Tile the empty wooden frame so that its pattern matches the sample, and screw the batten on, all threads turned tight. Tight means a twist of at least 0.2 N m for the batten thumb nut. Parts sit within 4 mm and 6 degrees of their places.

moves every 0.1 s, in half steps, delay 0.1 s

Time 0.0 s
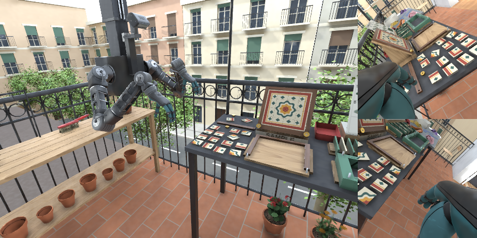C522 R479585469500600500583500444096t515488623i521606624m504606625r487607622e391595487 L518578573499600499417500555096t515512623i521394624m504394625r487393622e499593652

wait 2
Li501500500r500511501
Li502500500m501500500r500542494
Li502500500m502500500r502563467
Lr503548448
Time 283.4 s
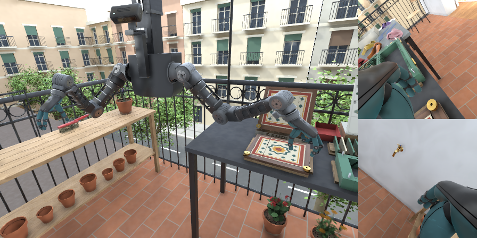C522 R341582461500600500454500411096t515488623i521606624m504606625r487607622e349593551 L621604415500600500421500562060t515490625i524416626m507416626r490460566e562596501

L436448556e489518533
L446466546
L463480530
L479490518
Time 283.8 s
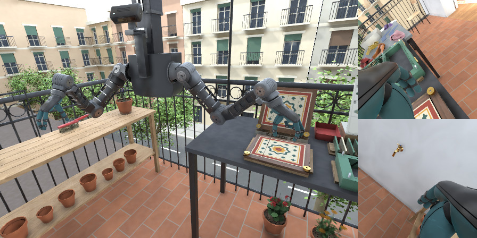C522 R341582461500600500454500411096t515488623i521606624m504606625r487607622e349594551 L610595424500600500421500562060t515490625i524416626m507416625r490460566e560600506

hold
hold
hold
hold
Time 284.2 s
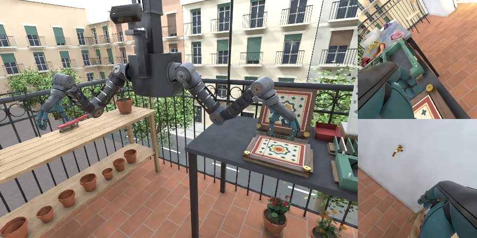C522 R341582461500600500454500411096t515488623i521606624m504606625r487607622e349594551 L609595425500600500421499562060t515490625i524416626m507416626r490460566e559600507

hold
hold
hold
hold
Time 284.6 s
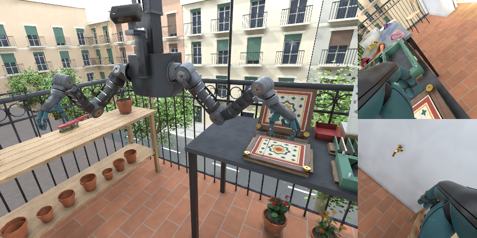C522 R341582461500600500454500411096t515488623i521606624m504606625r487607622e349594551 L609595425500600501421499562060t515490625i524416626m507416625r490460566e559600507

hold
hold
hold
hold
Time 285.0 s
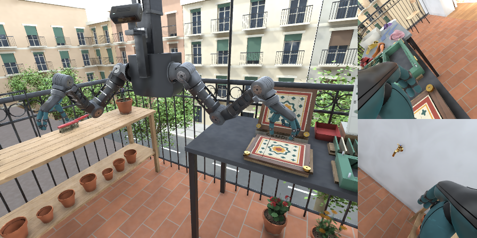C522 R341582461500600500454500411096t515488623i521606624m504606625r487607622e349594551 L609595425500600501421499562060t515490625i524416626m507416625r490460566e560600507

done
